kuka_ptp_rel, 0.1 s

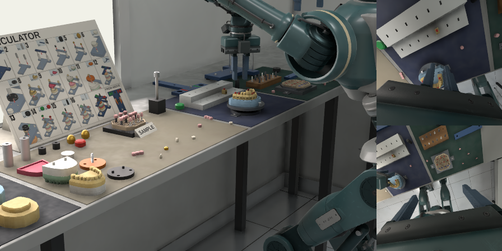R joints 143 39 -103 109 -45 97 -111, 325 -136 291, 0 0 -100, 0 -100 0, 110. L joints 125 29 -121 112 -64 70 39, 395 107 93, -1 1 -100, -51 -86 0, 21. Torso joints 272. Base. Camera -822 1534 553, 67 -67 -31, -70 -71 0

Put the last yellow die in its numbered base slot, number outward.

L: PTP_REL {A1 -0.91, A2 -0.24, A3 0.68, A4 -1.24, A5 -0.34, A6 0.60, A7 -4.44}
